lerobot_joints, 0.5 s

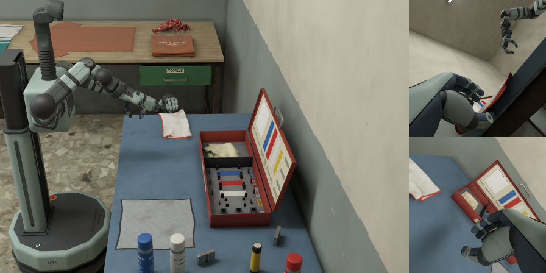R joints 166 59 58 115 80 -15 -36, 439 -295 210, 8 2 -100, 100 0 8, 27, tips 13 20 104, 17 59 105, 3 59 105, -11 59 102. L joints 60 25 97 36 -59 -73 -61, 591 102 6, 13 -94 -31, -4 31 -95, 30, tips 13 -16 105, 18 -60 106, 3 -59 105, -11 -59 102. Torso joints 555. Base. Camera 556 -1992 1132, 8 85 -52, 100 -8 3
{"right_j1.pos": 165.6, "right_j2.pos": 58.5, "right_j3.pos": 58.2, "right_j4.pos": 115.0, "right_j5.pos": 80.1, "right_j6.pos": -14.6, "right_j7.pos": -36.5, "right_grip.pos": 33, "right_thumb_x.pos": 12.8, "right_thumb_y.pos": 19.8, "right_thumb_z.pos": 104.5, "right_index_x.pos": 17.3, "right_index_y.pos": 59.0, "right_index_z.pos": 105.1, "right_middle_x.pos": 3.3, "right_middle_y.pos": 59.0, "right_middle_z.pos": 105.3, "right_ring_x.pos": -10.8, "right_ring_y.pos": 59.1, "right_ring_z.pos": 102.5, "left_j1.pos": 60.1, "left_j2.pos": 25.2, "left_j3.pos": 96.6, "left_j4.pos": 36.2, "left_j5.pos": -59.3, "left_j6.pos": -73.1, "left_j7.pos": -60.9, "left_grip.pos": 38, "left_thumb_x.pos": 12.7, "left_thumb_y.pos": -16.4, "left_thumb_z.pos": 104.5, "left_index_x.pos": 17.7, "left_index_y.pos": -60.4, "left_index_z.pos": 105.6, "left_middle_x.pos": 3.4, "left_middle_y.pos": -58.5, "left_middle_z.pos": 105.3, "left_ring_x.pos": -10.5, "left_ring_y.pos": -59.2, "left_ring_z.pos": 102.1, "t1.pos": 555.1, "forward.pos": 0.0, "left.pos": 0.0, "turn_left.pos": 0.0}

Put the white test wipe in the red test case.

{"right_j1.pos": 165.6, "right_j2.pos": 58.5, "right_j3.pos": 58.2, "right_j4.pos": 115.0, "right_j5.pos": 80.1, "right_j6.pos": -14.6, "right_j7.pos": -36.4, "right_grip.pos": 33, "right_thumb_x.pos": 12.8, "right_thumb_y.pos": 19.9, "right_thumb_z.pos": 104.5, "right_index_x.pos": 17.4, "right_index_y.pos": 59.6, "right_index_z.pos": 105.1, "right_middle_x.pos": 3.3, "right_middle_y.pos": 58.9, "right_middle_z.pos": 105.4, "right_ring_x.pos": -10.9, "right_ring_y.pos": 58.7, "right_ring_z.pos": 102.6, "left_j1.pos": 60.1, "left_j2.pos": 25.2, "left_j3.pos": 96.6, "left_j4.pos": 36.2, "left_j5.pos": -59.3, "left_j6.pos": -73.1, "left_j7.pos": -60.9, "left_grip.pos": 16, "left_thumb_x.pos": 12.8, "left_thumb_y.pos": -25.0, "left_thumb_z.pos": 104.6, "left_index_x.pos": 17.7, "left_index_y.pos": -49.1, "left_index_z.pos": 105.7, "left_middle_x.pos": 3.4, "left_middle_y.pos": -49.1, "left_middle_z.pos": 105.4, "left_ring_x.pos": -10.5, "left_ring_y.pos": -49.7, "left_ring_z.pos": 102.1, "t1.pos": 555.1, "forward.pos": 0.0, "left.pos": 0.0, "turn_left.pos": 0.0}
